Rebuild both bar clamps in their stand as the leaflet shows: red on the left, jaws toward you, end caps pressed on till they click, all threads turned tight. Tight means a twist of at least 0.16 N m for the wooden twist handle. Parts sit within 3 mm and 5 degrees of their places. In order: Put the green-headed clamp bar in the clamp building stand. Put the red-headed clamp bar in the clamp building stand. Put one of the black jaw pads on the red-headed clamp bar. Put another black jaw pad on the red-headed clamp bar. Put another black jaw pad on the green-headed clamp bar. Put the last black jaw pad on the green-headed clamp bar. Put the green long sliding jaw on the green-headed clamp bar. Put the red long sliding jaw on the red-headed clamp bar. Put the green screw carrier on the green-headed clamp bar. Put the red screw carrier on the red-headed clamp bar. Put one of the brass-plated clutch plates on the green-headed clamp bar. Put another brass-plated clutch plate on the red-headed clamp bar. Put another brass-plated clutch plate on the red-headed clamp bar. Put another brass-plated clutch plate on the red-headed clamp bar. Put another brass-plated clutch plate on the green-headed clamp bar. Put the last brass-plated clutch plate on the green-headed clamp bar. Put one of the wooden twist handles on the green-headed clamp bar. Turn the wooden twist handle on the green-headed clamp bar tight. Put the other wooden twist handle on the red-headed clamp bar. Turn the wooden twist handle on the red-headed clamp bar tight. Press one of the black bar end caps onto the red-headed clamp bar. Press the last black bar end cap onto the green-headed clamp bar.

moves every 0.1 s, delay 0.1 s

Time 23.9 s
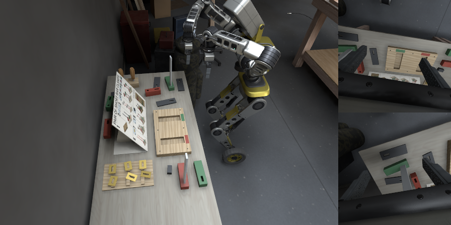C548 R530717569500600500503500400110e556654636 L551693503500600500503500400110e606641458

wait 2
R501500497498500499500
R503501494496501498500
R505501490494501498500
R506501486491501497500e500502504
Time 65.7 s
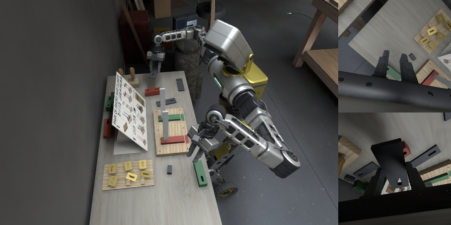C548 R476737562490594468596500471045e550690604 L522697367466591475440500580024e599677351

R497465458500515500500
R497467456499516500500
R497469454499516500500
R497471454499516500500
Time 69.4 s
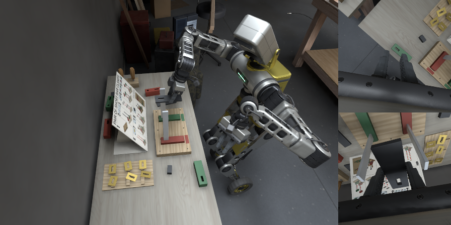C548 R502702459465594497510500401045e527657533 L553697378465591475442500581024e629677360

hold
hold
hold
hold
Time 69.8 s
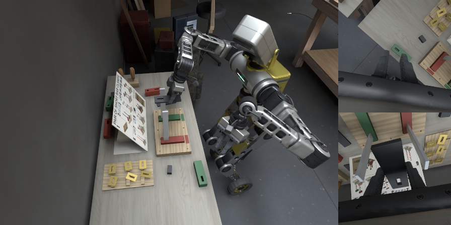C548 R500703459466594497510500401045e526657532 L552697377466591476442500581024e629677360

R502500494
R505499487
R508499479
R510500474
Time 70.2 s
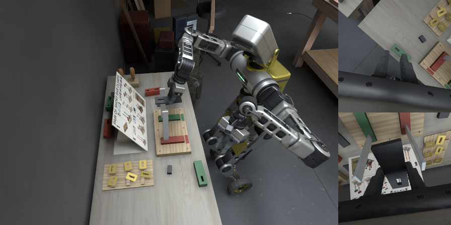C548 R501703456466594497510500401045e527657530 L552697377466591476442500581024e629677360

R510500473
R510500474
R508503480
R505506487499500500500
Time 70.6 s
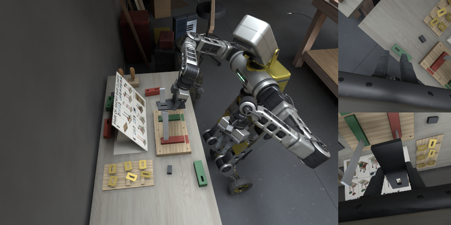C548 R506703445466594497510500400045e530657518 L552697377466591476442500581024e629677360

R501507494
R500507499
R500510500
R500516500e498504500
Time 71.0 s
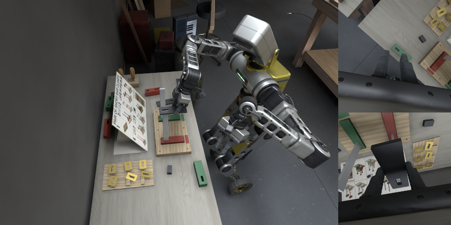C548 R507706441466594496510500400045e530659515 L552697377466591476442500581024e629677360

R500528500e496509500
R500540501e494515499
R500549501
R500553500
